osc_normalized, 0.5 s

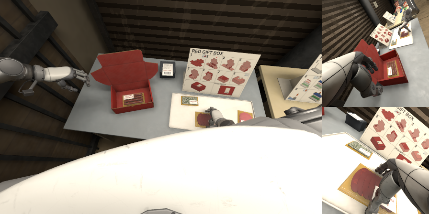R 296 -386 17, 5 4 -100, 93 -36 3, 104, tips 8 -14 132, 25 113 134, 7 115 135, -11 112 131. L 553 292 280, 4 -13 -99, -31 94 -14, 49, tips 13 -18 134, 25 -84 135, 6 -84 135, -12 -84 131. Base. Head -14 65. Camera 112 -14 801, 41 -10 -91, -24 -97 0

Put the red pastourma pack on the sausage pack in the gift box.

[0.000, 0.000, 0.000, 0.000, 0.000, 0.000, -0.79, -0.005, 0.098, 0.020, -0.007, -0.046, 0.011, 0.000, -0.022, 0.004, -0.001, -0.018, 0.006, 0.000, 0.000, 0.000, 0.000, 0.000, 0.000, 0.04, 0.000, 0.000, 0.000, 0.000, 0.000, 0.000, 0.000, 0.000, 0.000, 0.000, 0.000, 0.000, 0.000, 0.000, 0.000, 0.000, 0.000]
